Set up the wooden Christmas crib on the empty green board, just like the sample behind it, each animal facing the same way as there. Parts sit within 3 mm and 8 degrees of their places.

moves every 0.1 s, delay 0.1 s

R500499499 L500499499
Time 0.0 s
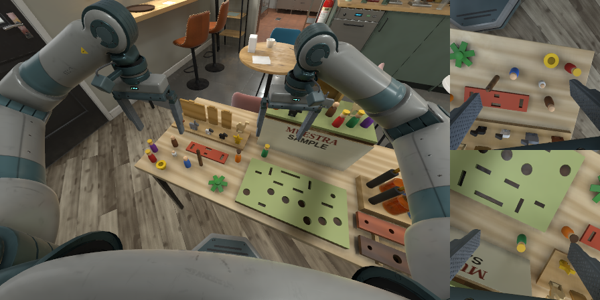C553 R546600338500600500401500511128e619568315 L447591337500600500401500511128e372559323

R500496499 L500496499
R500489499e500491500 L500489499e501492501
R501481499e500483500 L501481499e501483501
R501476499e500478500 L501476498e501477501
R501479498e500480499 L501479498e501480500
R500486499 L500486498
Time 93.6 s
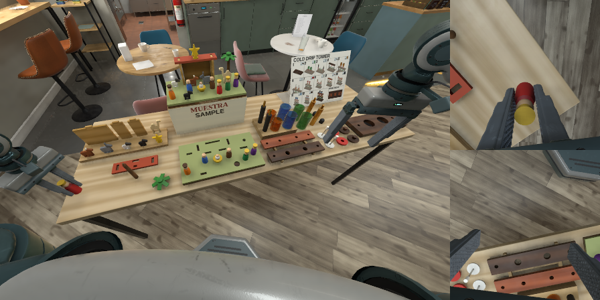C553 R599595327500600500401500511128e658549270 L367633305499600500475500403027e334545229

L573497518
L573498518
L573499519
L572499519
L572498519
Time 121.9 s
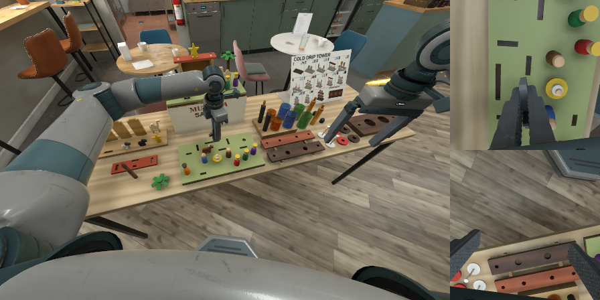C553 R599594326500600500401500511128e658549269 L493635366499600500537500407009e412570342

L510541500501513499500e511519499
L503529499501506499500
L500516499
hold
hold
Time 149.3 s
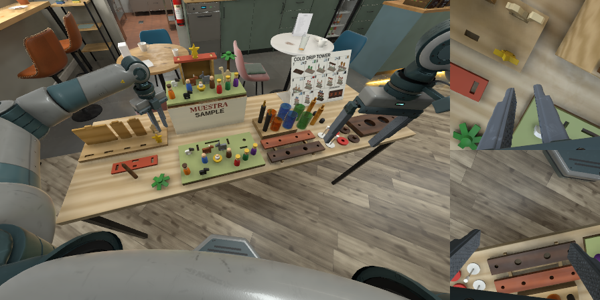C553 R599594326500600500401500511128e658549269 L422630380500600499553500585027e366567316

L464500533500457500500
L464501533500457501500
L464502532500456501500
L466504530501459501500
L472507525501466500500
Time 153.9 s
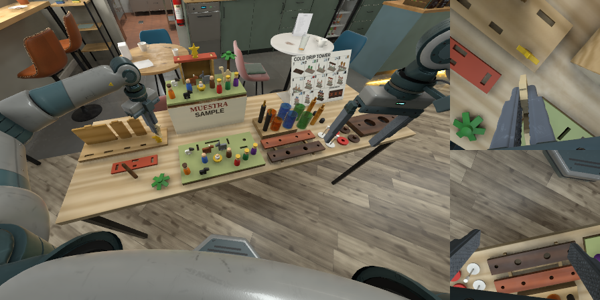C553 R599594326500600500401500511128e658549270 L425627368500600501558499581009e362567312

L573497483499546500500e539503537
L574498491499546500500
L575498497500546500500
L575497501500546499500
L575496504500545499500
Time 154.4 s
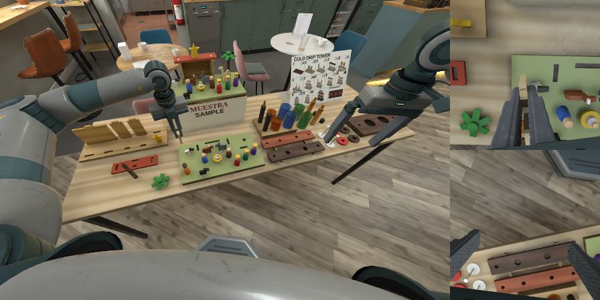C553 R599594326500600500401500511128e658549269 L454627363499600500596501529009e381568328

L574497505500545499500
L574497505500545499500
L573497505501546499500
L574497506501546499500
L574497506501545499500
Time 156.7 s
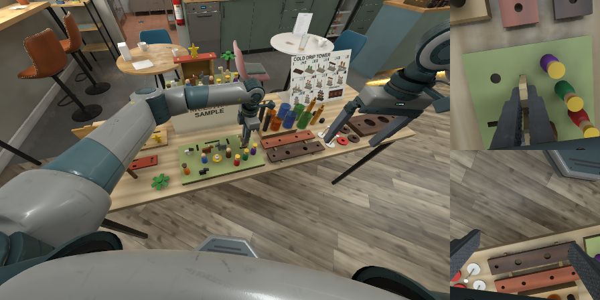C553 R598594326500600500401500511128e658549269 L524644369500600500526500403009e442575345

hold
L499499499
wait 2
L499500499
L498502499
L498505499
L498506499
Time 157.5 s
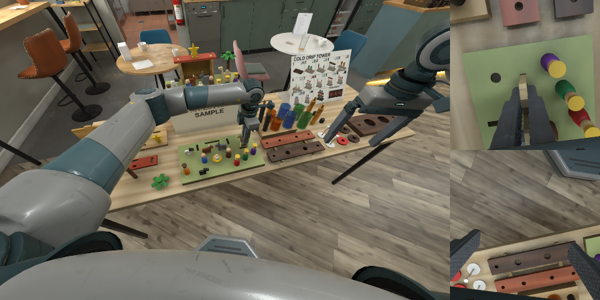C553 R598594326500600500401500511128e658549269 L524645369500600500526500403009e441575345

L498506499
L498505500
L499505500
L499505500
L499506499
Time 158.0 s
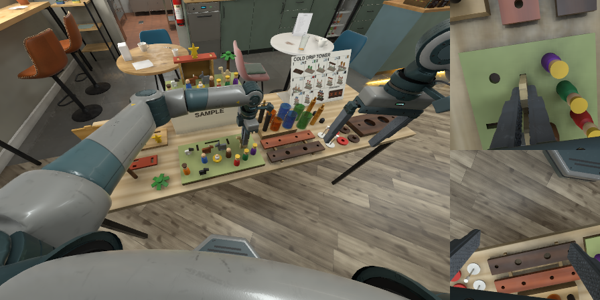C553 R598594326500600500401500511128e658549270 L524647369500600500526500403009e442576345

L499508499
L499499500
hold
hold
hold
hold
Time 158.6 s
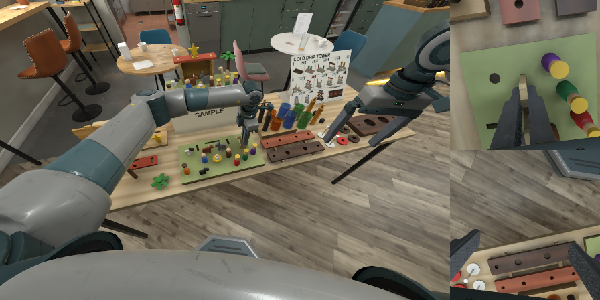C553 R598595326500600500401500511128e658549269 L523647369500600500526500403009e441576345

hold
hold
L499498499
L499497499
L499498498
L499499498
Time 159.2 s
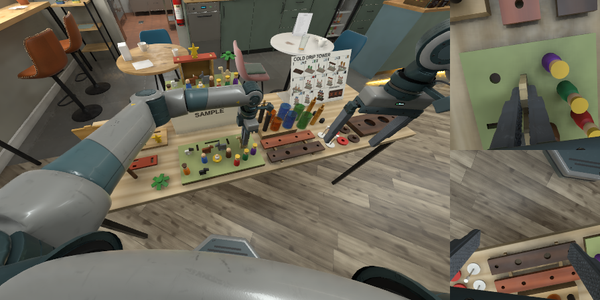C553 R598594326500600500401500511128e658549269 L523646369500600500526500403009e441576345

L499501498
hold
L500501500
hold
L499500501
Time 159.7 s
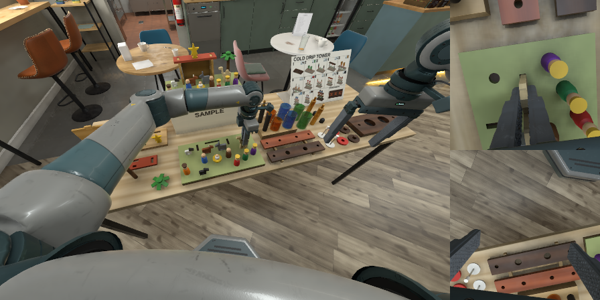C553 R598594326500600500401500511128e658549270 L524647369500600500526500403009e442576345

hold
L498501500
L498501499
hold
L500499497
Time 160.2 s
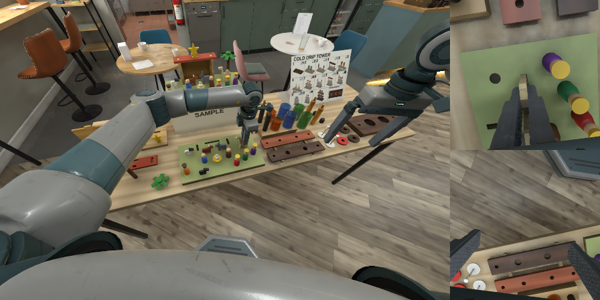C553 R598595326500600500401500511128e658549269 L523647369500600500526500403009e441576345

L500499498
L499500499
L499502499500500500500
L499504499
L499505499
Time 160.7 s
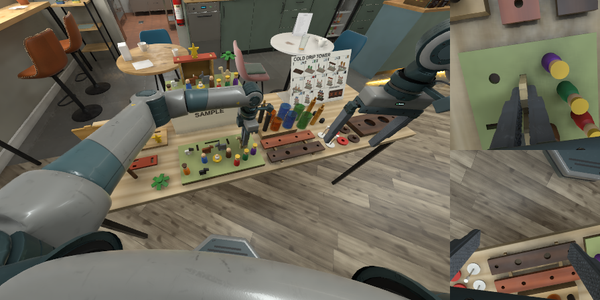C553 R598594326500600500401500511128e658549269 L523648369500600500526500403009e441577345

L499505499
hold
hold
L499500499500500500515
L499500499500500500512
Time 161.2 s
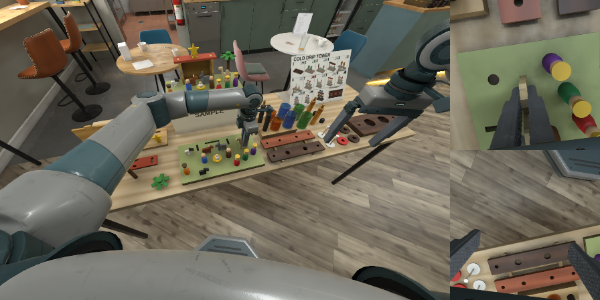C553 R598594326500600500401500511128e658549269 L523649369500600500526500403014e442577345

hold
L499490499
L499476499
L497458499
L494443498
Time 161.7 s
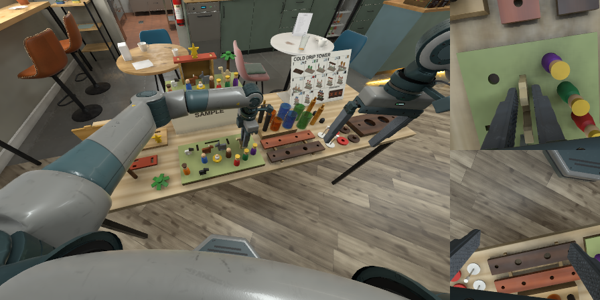C553 R598594326500600500401500511128e658549269 L523646369500600500526500403021e441574345

L481440494
L465446489500500500512
L448462483
L437477480
L431489478
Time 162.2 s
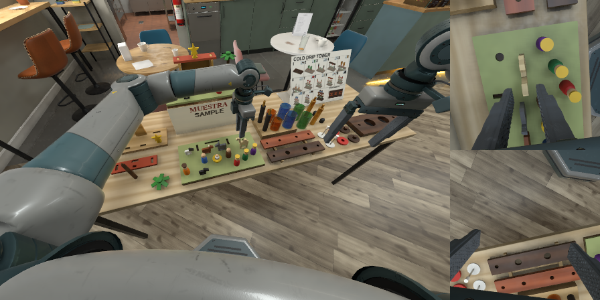C553 R598594326500600500401500511128e658549269 L512625366500600501526501403033e426564346

L429495477
L428498477
L428499477
L428500477
L427501476
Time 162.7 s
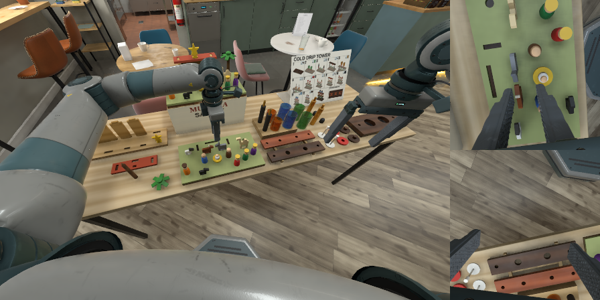C553 R599594326500600500401500511128e658549269 L484623357501600501526501403033e398564338

L427501476
L428501476
L428500477
L428500477
L428500477
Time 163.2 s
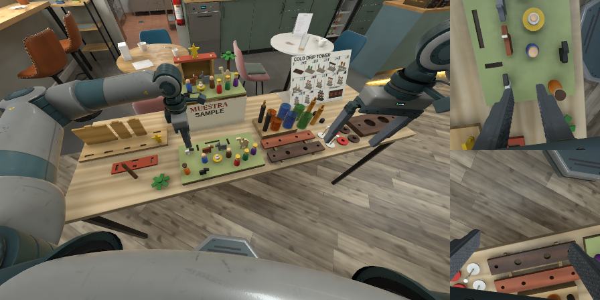C553 R599594326500600500401500511128e658549269 L455624348501600501526501403033e371564322

L429500477e444491444
L429499477e447489440
L429499477e450488436
L429499477e454488433
L429499477e460487432
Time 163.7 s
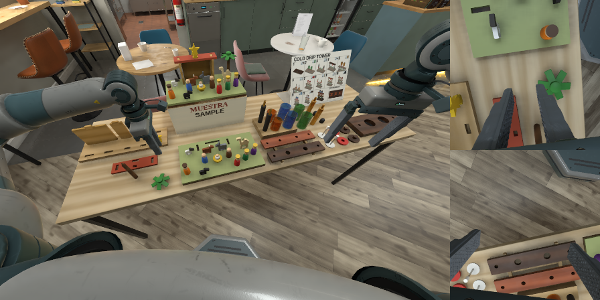C553 R599594326500600500401500511128e658549270 L427624339501600501526500403033e349560296

L431500477500499501500
L434502478
L444505481
L457508486
L473508491
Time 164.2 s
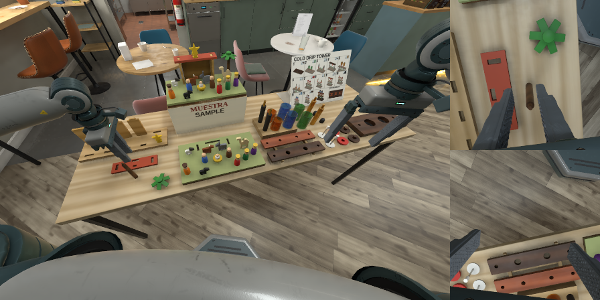C553 R599594326500600500401500511128e659549270 L401625331500600501526501404033e338555271

hold
hold
L499500498
hold
hold
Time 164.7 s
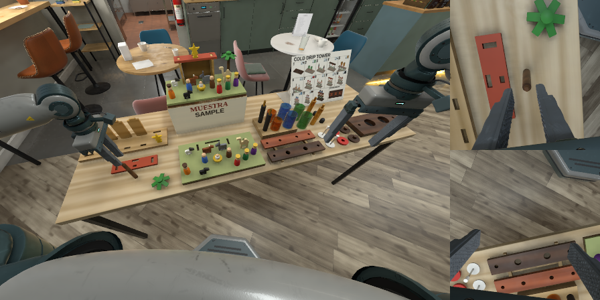C553 R599594326500600500401500511128e658549270 L396626330500600500526500404033e337555268

L500499499
hold
L501499500
hold
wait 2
L501511498
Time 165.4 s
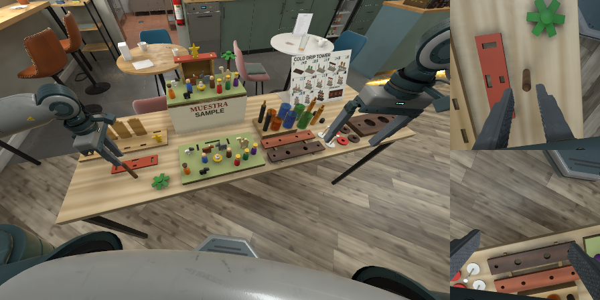C553 R599594326500600500401500511128e658549270 L396626330500600500526500404033e337555268

L501523497499500499500
L501535496
L500539498
L500535498
L500528499
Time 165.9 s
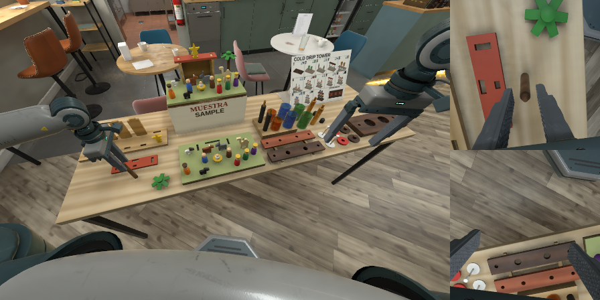C553 R599594326500600500401500511128e658549270 L396639329501600499527499404033e337557269

L500516499
hold
L501502499
hold
hold
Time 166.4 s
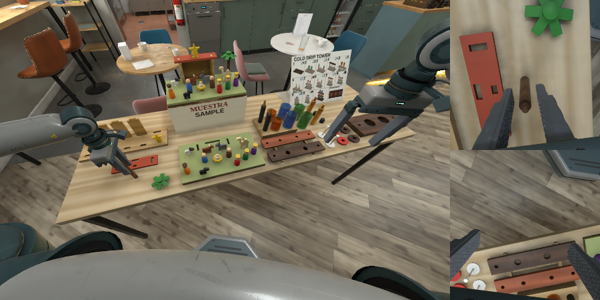C553 R599594326500600500401500511128e658549270 L396643329501600499526499404033e338558270

L500499499
L500499499500500500467
hold
hold
hold
L502493503
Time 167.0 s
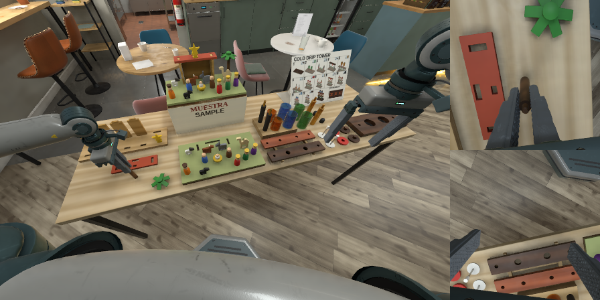C553 R599594326500600500401500511128e658549270 L396643329501600499526499404015e338558270

L506483508
L514476521
L525477537
L534482550e524510559
L539489558e530511566
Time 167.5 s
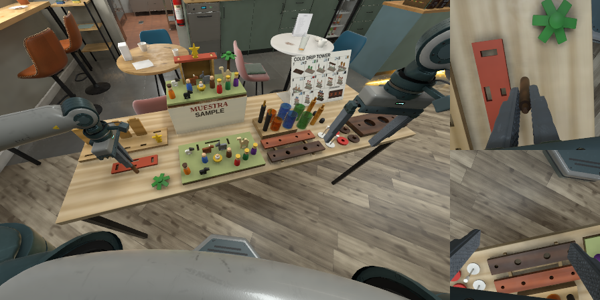C553 R599594326500600500401500511128e658549270 L401637337501600499527499404015e342560281

L542493560501500501500
L545496558
L549496554
L554496549
L560496542
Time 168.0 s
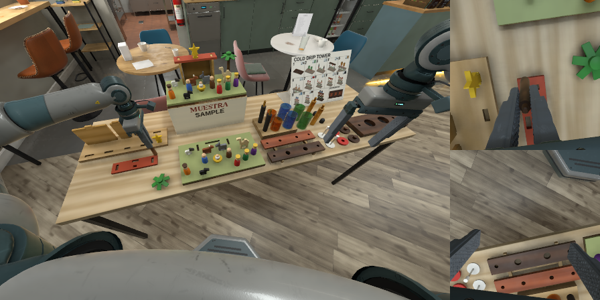C553 R599595326500600500401500511128e658549270 L419635360500600499527499404015e357565307

L565496536
L568496529e552504549
L570496523e553503545
L572497517e555501542
L573497512e556503538
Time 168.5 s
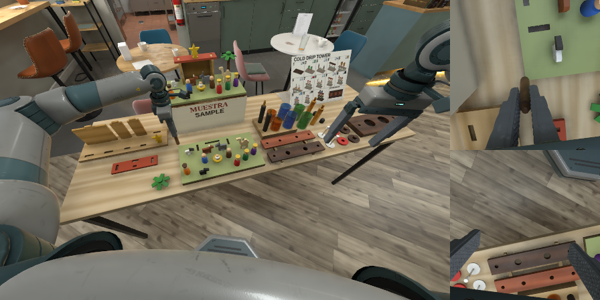C553 R599594326500600500401500511128e658549269 L445634374500600499527499404015e378567326

L574497509
L574496507
L574497505
L574497505
L574497505501499499500
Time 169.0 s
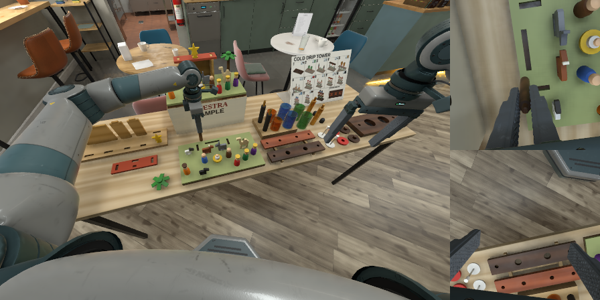C553 R599594326500600500401500511128e658549269 L475633378499600499527500404015e402568339

L573497505
L573497505
L573497505
L572498505
L569499505
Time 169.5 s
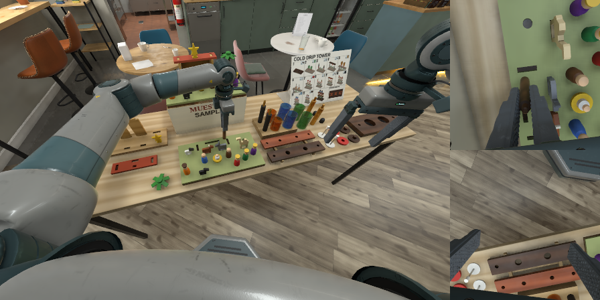C553 R599594326500600500401500511128e658549269 L505632380500600499527500404015e430568346

L559503504
L543508503
L527510501
hold
hold
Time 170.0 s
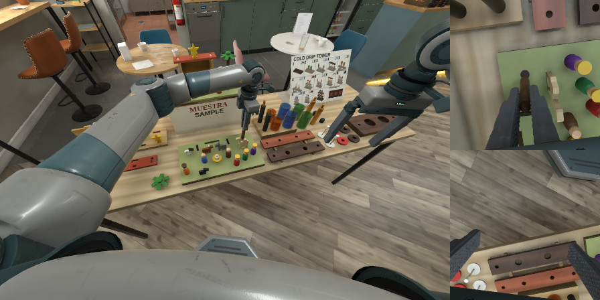C553 R598594326500600500401500511128e657549269 L525635382500600500527500404015e447568346

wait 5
L498499499
hold
hold
hold
hold
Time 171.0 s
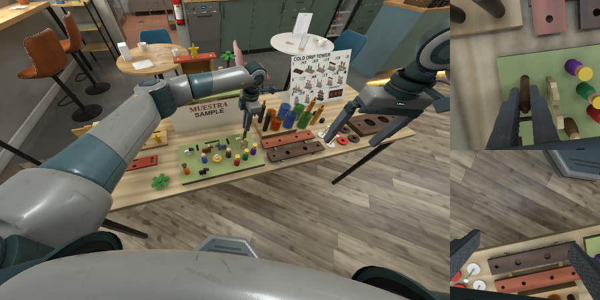C553 R598594326500600500401500511128e658549269 L525635382500600500527500404015e447569346

L499501499
L498503500
L498505500
L499506500
L499506499
L499505499
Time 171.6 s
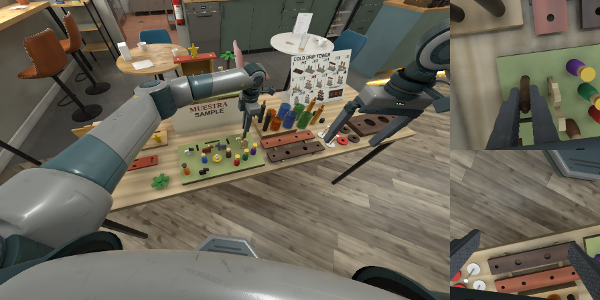C553 R598594326500600500401500511128e658549269 L525638382500600500527500404015e448570346

L499505499
L499505499
L499505499
L499505499
L499504499
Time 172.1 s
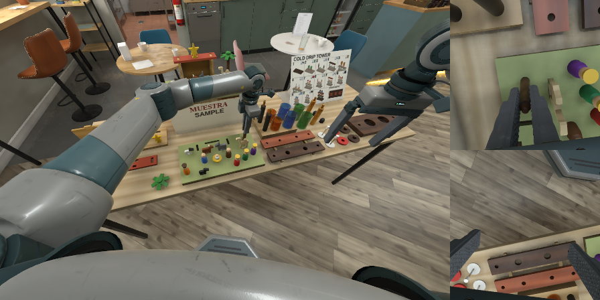C553 R598594326500600500401500511128e658549269 L525640382500600500527500404015e448571346

hold
hold
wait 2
L499500499500500500514
L499500499500500500513
hold
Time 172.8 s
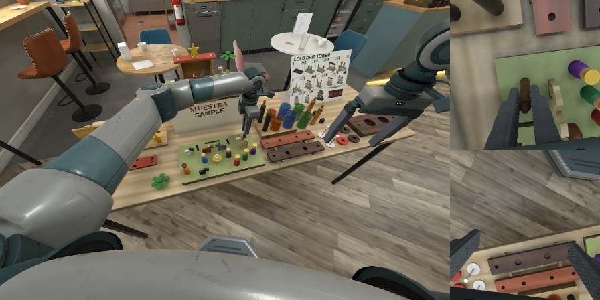C553 R598594326500600500401500511128e658549269 L525641382500600500527500404029e448572346

hold
L499494499
L499481499
L498465499
L497448498
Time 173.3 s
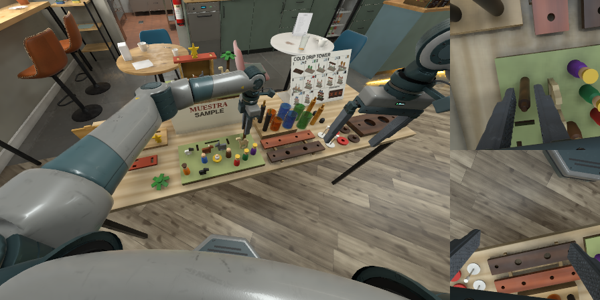C553 R598594326500600500401500511128e658549269 L525637382500600500527500404028e447569346

L491440494
L476445485
L460459476
L446480468
L439497464499500500515
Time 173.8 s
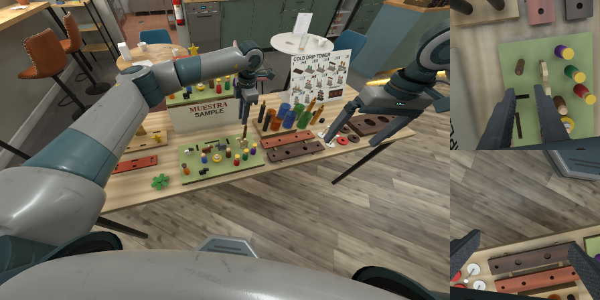C553 R598594326500600500401500511128e658549269 L515618376501600501527501404028e435560347

L437510462
L437515461
L437517461
L436518461
L436518461
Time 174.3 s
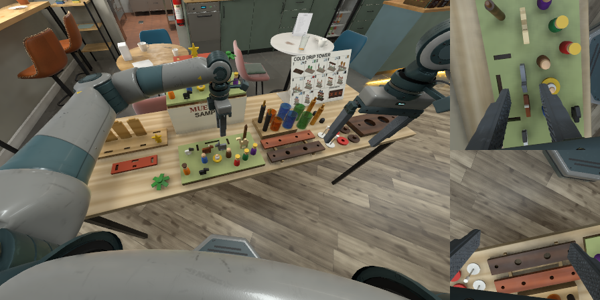C553 R599594326500600500401500511128e658549269 L491623361501600501527501404043e407565342

L436518461
L436518461
L436518461
L437518460
L437518461499501501500
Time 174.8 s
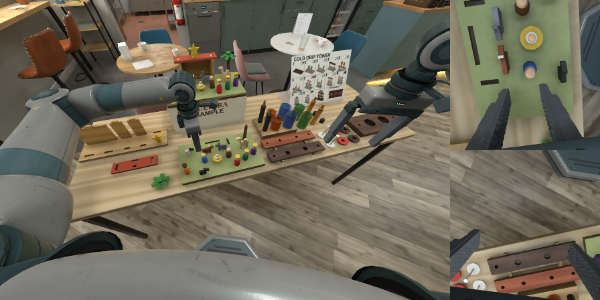C553 R599594326500600500401500511128e658549269 L465630346501600501527501404043e382569329

L437518461
L437518461
L437518461
L439520463
L444524466
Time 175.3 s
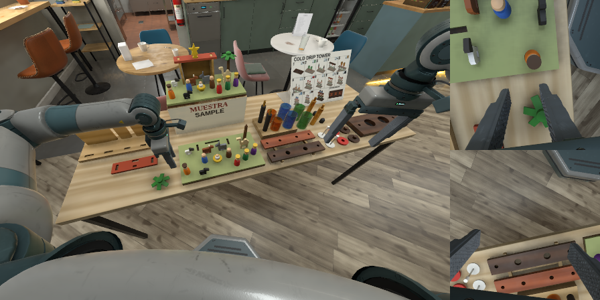C553 R599594326500600500401500511128e658549270 L440638331500600501527500404043e358570307

L452528470
L466529478
L479526486e488500479
L491517493
hold
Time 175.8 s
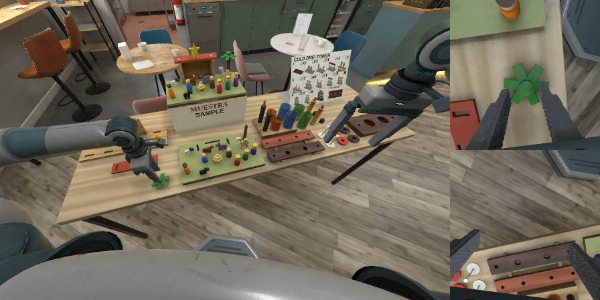C553 R599594326500600500401500511128e658549270 L427649323500600500526500404043e348570293

L499502499
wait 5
L501499500
hold
hold
hold
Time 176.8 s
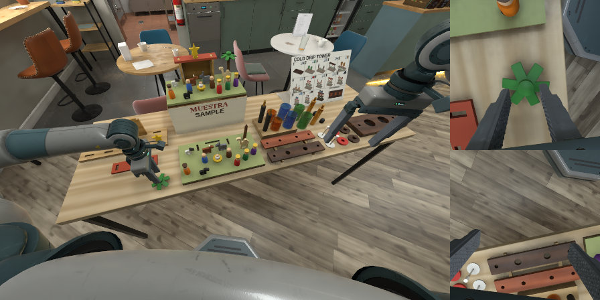C553 R599594326500600500401500511128e658549270 L427649323500600500527500404043e348570293

L500508498
L500517497
L500522497
L500520498
L500513499
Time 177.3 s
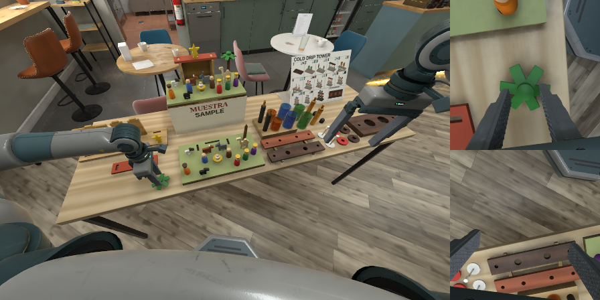C553 R599594326500600500401500511128e658549270 L427655323500600500527500404043e349572293

hold
hold
hold
hold
L500499499500500500460
L500499499500500500460
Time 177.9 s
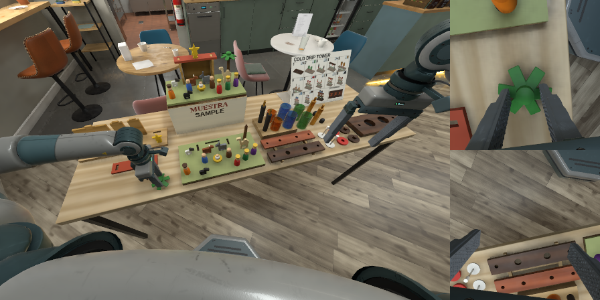C553 R599594326500600500401500511128e658549270 L427657323500600500527500404039e349573293

L500499499500500500462
hold
L500491499
L500478499
L505461502
L513448507500501500500
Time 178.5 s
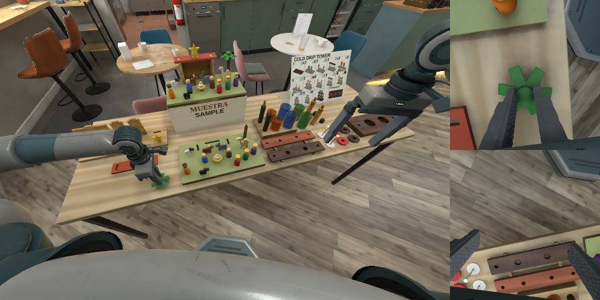C553 R599594326500600500401500511128e658549270 L427653323500600500527500404025e349571293

L526445515500503500500
L540452523500505500500
L551463530499505500500e545496560
L559474535499505500500e553498564
L562481537500505500500
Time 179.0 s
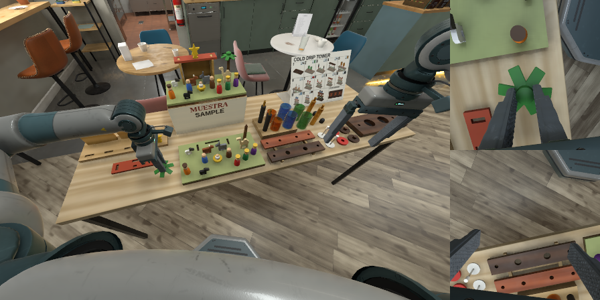C553 R599594326500600500401500511128e658549270 L440635331500600500522499402025e361568311

L564485537501506500500
L564486537501506500500
L564486537501506500500
L564486537501505499500
L564486537501505499500
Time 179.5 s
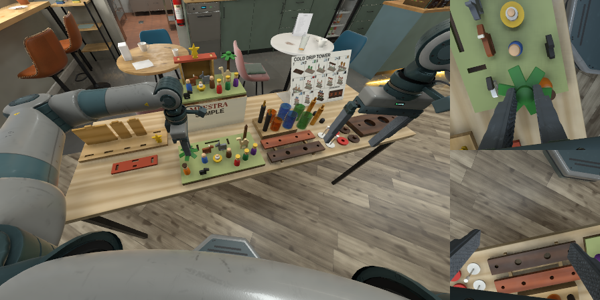C553 R599594326500600500401500511128e658549270 L466629346499600499514499401025e386568332

L564486537501505499500
L563486538501506500500
L563487538501506500500
L563487538501506499500
L563487537501505499500
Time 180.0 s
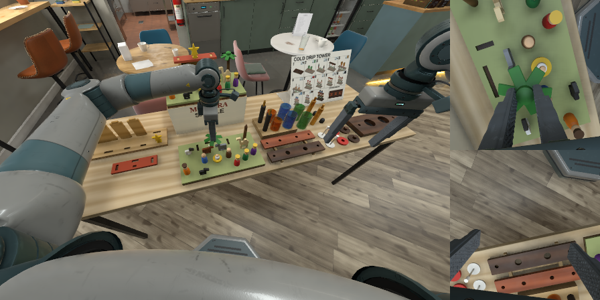C553 R599594326500600500401500511128e658549269 L492623362499600499507499400025e413565343

L563487537502505499500
L562488537502505499500
L559490536502505499500
L550495531501505499500
L538502524
